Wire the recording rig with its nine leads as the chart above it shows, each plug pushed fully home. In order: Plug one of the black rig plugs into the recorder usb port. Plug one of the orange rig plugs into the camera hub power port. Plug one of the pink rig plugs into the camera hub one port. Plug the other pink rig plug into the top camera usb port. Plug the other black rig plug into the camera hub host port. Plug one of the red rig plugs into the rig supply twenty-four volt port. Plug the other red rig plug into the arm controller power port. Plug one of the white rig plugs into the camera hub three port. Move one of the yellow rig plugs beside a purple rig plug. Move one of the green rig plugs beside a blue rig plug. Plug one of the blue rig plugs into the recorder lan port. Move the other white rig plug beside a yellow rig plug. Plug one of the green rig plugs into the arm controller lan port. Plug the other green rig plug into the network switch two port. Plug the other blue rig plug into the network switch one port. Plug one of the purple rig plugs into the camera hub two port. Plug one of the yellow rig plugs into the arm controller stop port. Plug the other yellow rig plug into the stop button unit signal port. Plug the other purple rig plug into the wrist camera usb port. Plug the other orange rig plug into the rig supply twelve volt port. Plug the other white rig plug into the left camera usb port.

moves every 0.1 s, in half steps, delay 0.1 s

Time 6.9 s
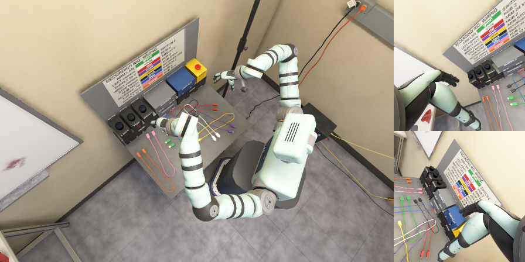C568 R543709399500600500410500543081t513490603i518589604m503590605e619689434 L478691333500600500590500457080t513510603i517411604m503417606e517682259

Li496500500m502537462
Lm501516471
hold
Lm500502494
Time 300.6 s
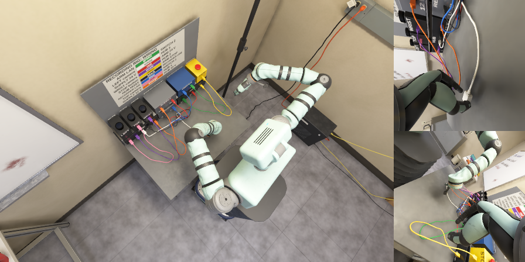C568 R575762421488598517418500442013t513521604i513557605m506537562e664704403 L514816350495582443600499491012t513478604i513442605m505464562e508723335

hold
hold
hold
L500498496t499496500i500505500
hold
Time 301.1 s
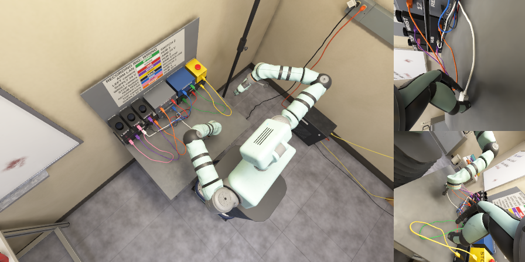C568 R575762421488598517418500442013t513521604i513557605m506537562e664704403 L514818350495582443600499491012t513478604i513442605m505464562e506727334

Lt500496500i501506500
Lt500497500i501506500
Lt500499500i500501500
Lt501495499i501507498m500500499
Lt502488496i502513495m500500497
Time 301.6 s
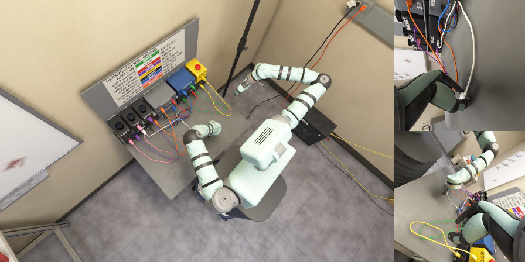C568 R575762421488598517418500442013t513521604i513557605m506537562e664704403 L514818350495582443600499491006t513475604i513448606m505464562e506727334

Lt501485495i502515494
L500490498t501491497i501508497m500500497
L496478498500502500500t500493498i501506498m500500497
L486464494500508500500
L474450490500516500500m500500497
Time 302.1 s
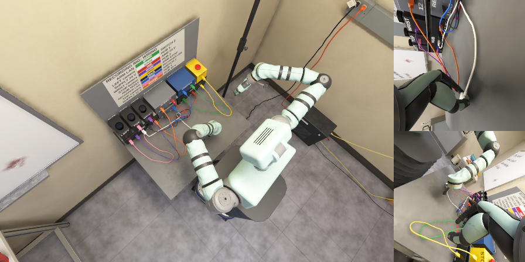C568 R575762421488598517418500442013t513521604i513557605m506537562e664704403 L514816350495582443600499490005t513474604i513449605m505463558e506725334

L456438487500526502500i501508498
L442434483500536502500t501491497i501509497m500500497e446442463
L434436481500546500500t501489497i502511496e435450451
L428440483498552500500t501487496i502513495e429456439
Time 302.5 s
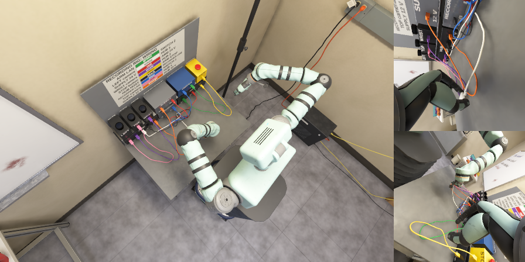C568 R575762421488598517418500442013t513521604i513557605m506537562e664704403 L502803348481582447594500467005t513474604i513449605m505463555e493710326

L426446483498556500500t502486496i503514495m500499498e423464425
L428452483500558500500t502484494i503515494e417480409
L426454483500560502500
L424456483500562502500
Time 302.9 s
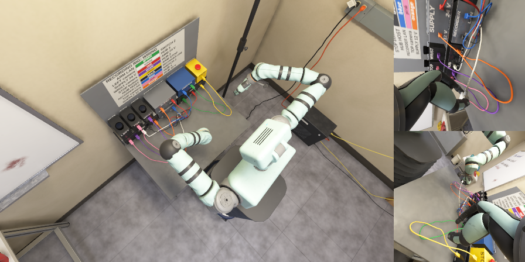C568 R575762421488598517418500442013t513521604i513557605m506537562e664704403 L485791345460582459571499430004t513473604i514449605m505462553e475704305

L424458483500562500500t502485495
L424460483500562500500
L424466483502562500500
L426476485502562500500e486494362
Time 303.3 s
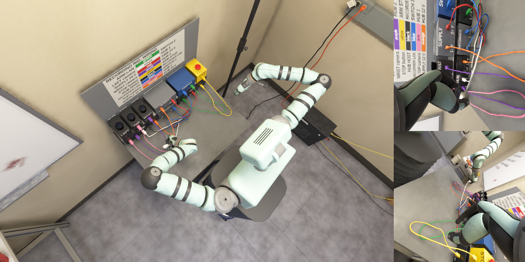C568 R575762421488598517418500442013t513521604i513557605m506537562e664704403 L470783343447582478537499407004t513473604i514449605m505462552e465704281

L426484485502562500500e501494382
L428488485500562500500e509494406
L434492487500554500500e511490438
L446494491502544498500
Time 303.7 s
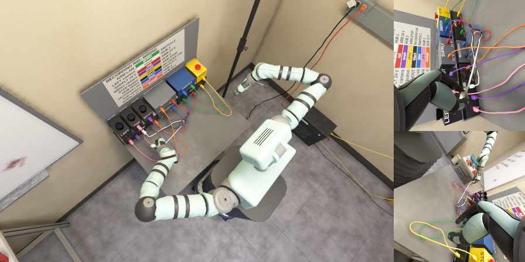C568 R575761420488598517418500442013t513521604i513557605m506537562e664704403 L454780341443582505490499400004t513473604i514449605m505462552e464702255

L464492494502530498500
L482494496
L496496498500502500500t501488496i501514495
Lt500493498i500508497
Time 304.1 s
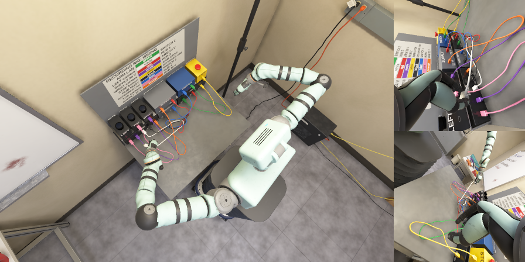C568 R575762421488598517418500442013t513521604i513557605m506537562e664704403 L446779340446582518468500405004t514473604i514449605m505462552e466700250

Lt500495499i500507498
hold
L498500498500502500500
L482504498500514500500t499494498
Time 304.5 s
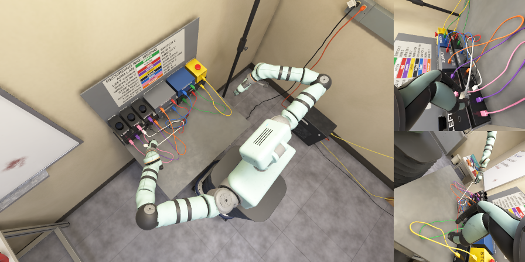C568 R575762420488598517418500442013t513521604i513557605m506537562e664704403 L446779340446582518468500405006t514474604i513448605m506462552e466700251

L462506498500528500500
L444508503500540500500
L434510505502544500500
L434514513500540500500e487526556
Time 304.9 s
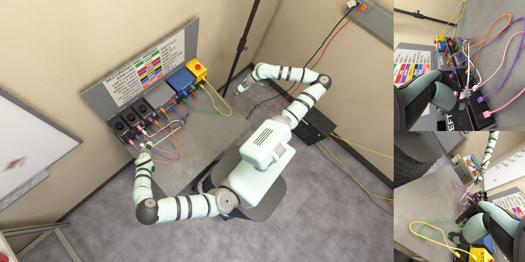C568 R575761420488598517418500442013t513521604i513557605m506537562e664704403 L438781341450582528450500413005t514473604i513448605m506462552e466696257

L438518519500532502500t499493498i502510497e481550546
L450518519500522502500t499491498i502512496e482552540
L462514518500514500500t499490497i502513495e486548534
L476508516500506500500t499488496i503515494e490534524
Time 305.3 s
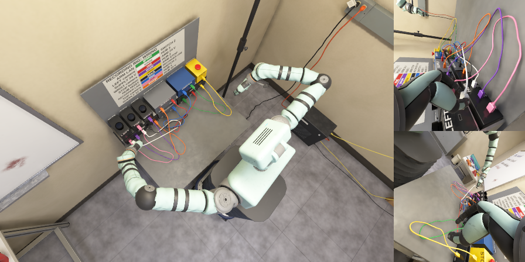C568 R575762421488598517418500442013t513521604i513557605m506537562e664704403 L425785345458582540430500428005t514473604i513448605m506462552e463704268

L488504510500502502500t499486495i503516494e496524514
L494498504t498491497i502511496
Lt498495499i500507498
hold
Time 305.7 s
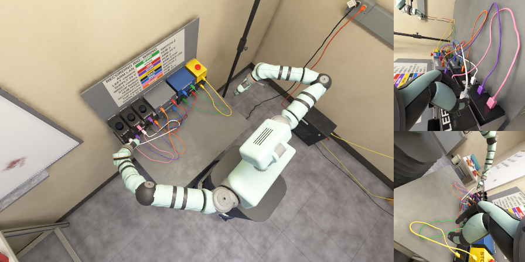C568 R575762420488598517418500442013t513521604i513557605m506537562e664703403 L421787348460582541428499431005t514473604i514448605m506462552e462709271

Li501508498
L500498500
L494496506502504498500
L490494512504508498500
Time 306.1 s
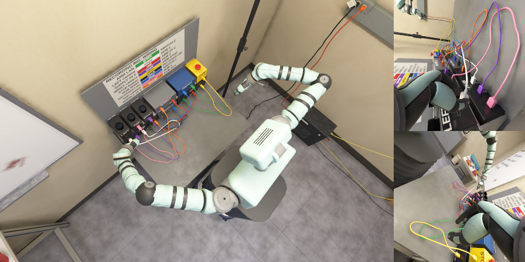C568 R575762420488598517418500442013t513521604i513557605m506537562e664704403 L421787348459582541428499431005t513473604i513448605m506462552e462709271

L488494514504510498500
L490496512502510498500e496530520
L494496506
hold
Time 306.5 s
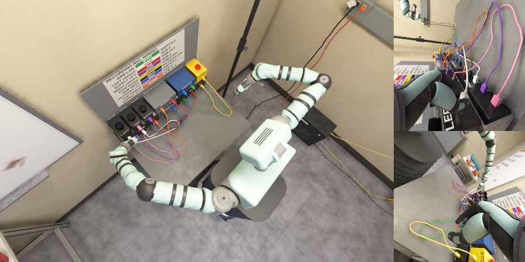C568 R575762421488598517418500442013t513521604i513557605m506537562e664704403 L419786352464582545423502436005t513473604i513448605m506462552e462714275

hold
hold
hold
hold
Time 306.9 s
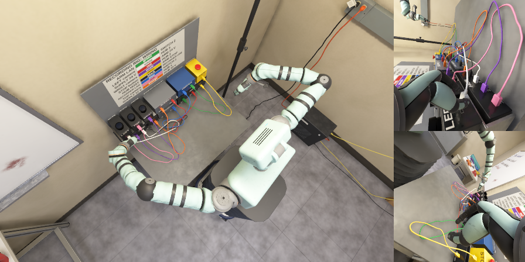C568 R575761420488598517418500442013t513521604i513557605m506537562e664704403 L418786352464582546423502436005t513473604i513448605m506462552e461715275

L498498504502496496500
L494498506504492494500
L494496508504494496500
L492496506
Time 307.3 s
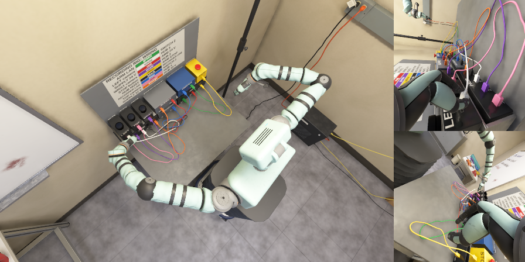C568 R575762421488598517418500442013t513521604i513557605m506537562e664704403 L418786353465582546425505434005t513473604i513448605m506462552e461716276

L492496502
L492494502t498494498i501509497
Lt498492497i502511496
Lt499490497i502513496
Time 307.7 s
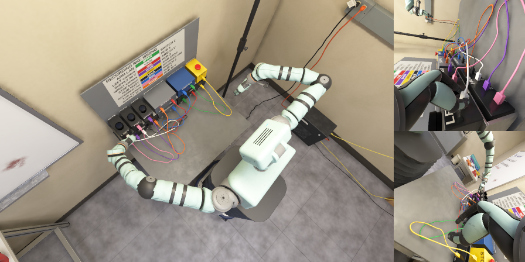C568 R575761420488598517418500442013t513521604i513557605m506537562e664704403 L416786354465582546426506433005t513473604i513448605m506462552e461717278

Lt499489496i502514495
Lt500487496i502516494
Lt500486495i503517493
hold
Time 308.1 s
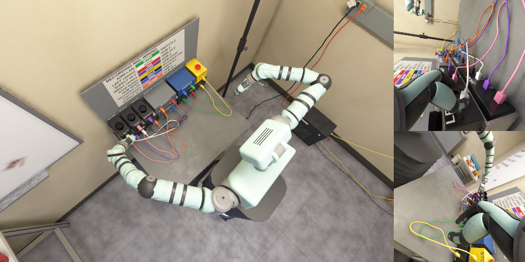C568 R575762420488598517418500442013t513521604i513557605m506537562e664704403 L416786354465582546426506433004t513472604i513448605m506462552e461718278

L496496498t501481493i503522491m500500501
L494496498t502470485i503531482
L490496500t503468483i505534480
L486498502t504468483i508535479
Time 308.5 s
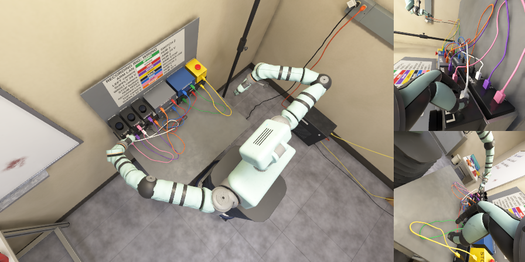C568 R575761420488598517418500442013t513521604i513557605m506537562e664704403 L416786354465582546426506433003t513472603i513448605m506462553e461718278

L482500504
L480502504i507535479m500500499
L482502504t503469483
L486502506
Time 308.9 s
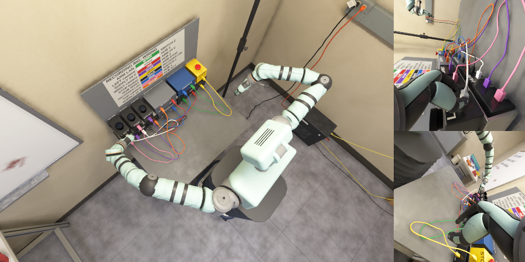C568 R575761420488598517418500442013t513521604i513557605m506537562e664704403 L414785355466582546425506434002t514470603i514448605m506462553e462720281

hold
L498498498
L504498494
Lt504468482
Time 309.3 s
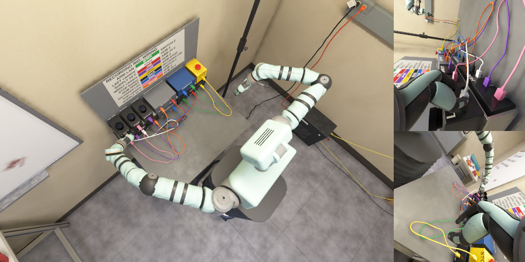C568 R575762420488598517418500442013t513521604i513557605m506537562e664704404 L414786355465582546426506433003t514471603i514448605m506462552e462720281

L502496496
hold
hold
Lt504474488i506529485
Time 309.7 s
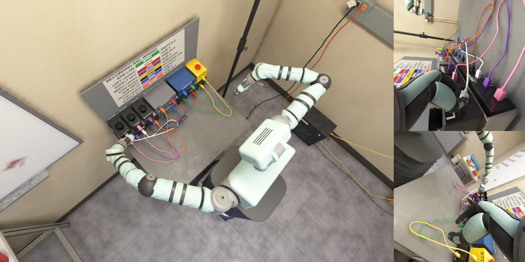C568 R575762421488598517418500442013t513521604i513557605m506537562e664704403 L414786355465582546426506433003t513471603i513448605m506462552e461719279

Lt503482493i504522491m500499499
Lt501491497i502511496
Lt500499500i501500500m500501500
Lt500500499i500499500m500501501
Lt500501500i500499500
Lt500502500i500499500
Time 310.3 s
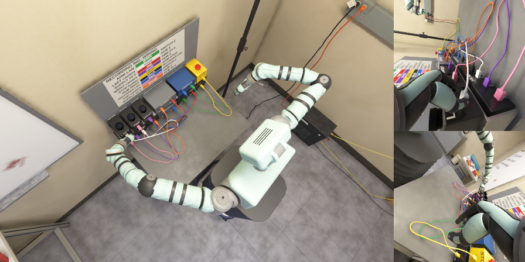C568 R575762420488598517418500442013t513521604i513557605m506537562e664704403 L414786355465582546426506433005t513472604i513446606m506463552e462719279

Lt500503500i500498500
Lt500505500i500497499m500501504
Lm500500505
Lt500503501i500499500m500500506
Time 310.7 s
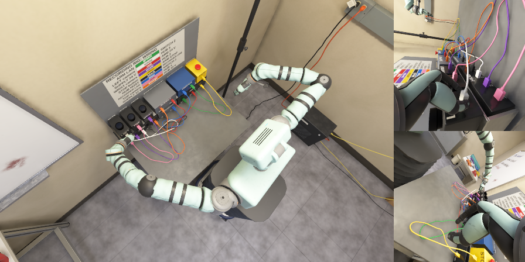C568 R575762420488598517418500442013t513521604i513557605m506537562e664704403 L414786355465582546426506433011t512477604i513443605m506463556e462719279

Lm500500505
L504490494i500501500m500500505
L508480488m500501503
L518472478500498500500m500500502
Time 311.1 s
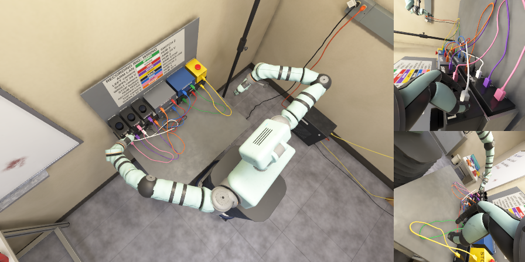C568 R575762421488598517418500442013t513521604i513557605m506537562e664704403 L415784354465582546426506433013t512479605i513443605m506464562e461717277

L526468468e499466450
L535466452498496498500
L545470435494492498500
L555474425492490498500e517450414
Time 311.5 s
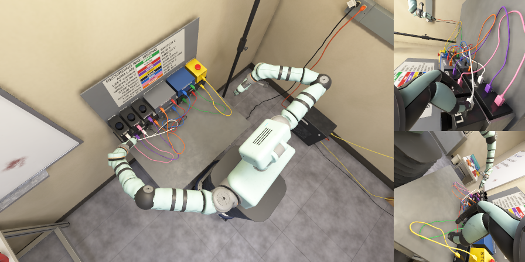C568 R575762420488598517418500442013t513521604i513557605m506537562e664704403 L422778344463582543429504430013t512479605i513443605m506464562e463706262

L559474419492490496500e521464406
L559476419492492496500e527476404
L557478419492492496500e531486408
L551480429494492496500e533492418
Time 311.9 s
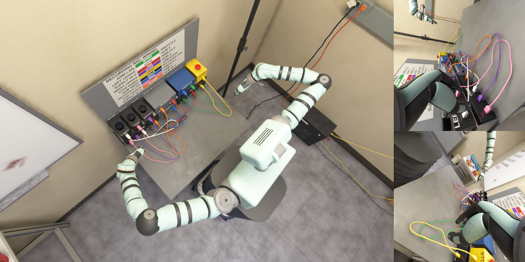C568 R575762420488598517418500442013t513521604i513557605m506537562e664704403 L435773326461585535435501424013t512479605i513443605m506464562e469700241

L541482444494492496500e529498434
L528488464e519504456
L512492484
hold
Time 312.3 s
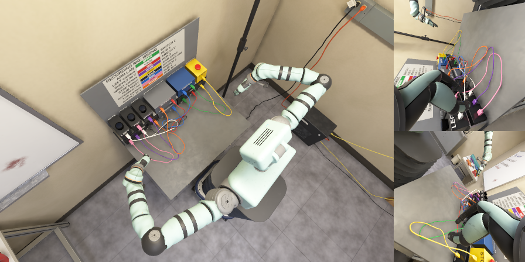C568 R575761420488598517418500442013t513521604i513557605m506537562e664704403 L441771318461586532437500422013t512479605i513443605m506464562e473700231

hold
hold
hold
hold
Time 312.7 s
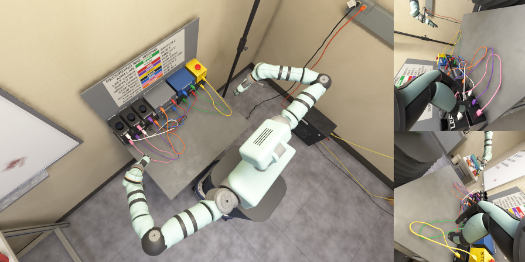C568 R574762420488598517418500442013t513521604i513557605m506537562e664704403 L441771318461587532437500422013t512479605i513443605m506464562e473700230

hold
hold
hold
hold
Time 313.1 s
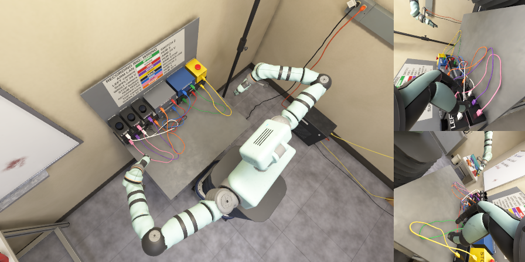C568 R575762420488598517418500442013t513521604i513557605m506537562e664704403 L441771318461587532437500422013t512479605i513443605m506464562e473700230

hold
hold
hold
hold
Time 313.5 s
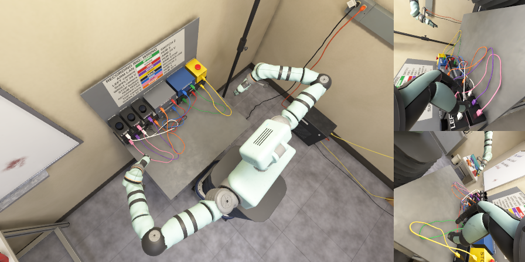C568 R575762420488598517418500442013t513521604i513557605m506537562e664704403 L441771318461587532437500422013t512479605i513443605m506464562e473700230

done
